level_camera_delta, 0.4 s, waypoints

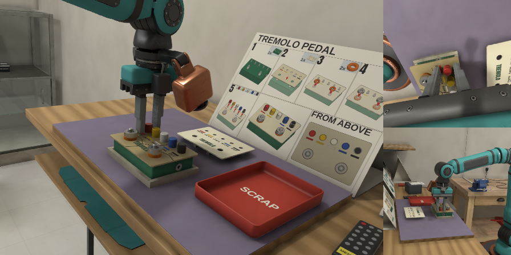R -64 237 644, 0 100 0, 77 0 64, 27. Camera 312, 4 34 94, 99 -11 0

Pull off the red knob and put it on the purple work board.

R500500500500500500473
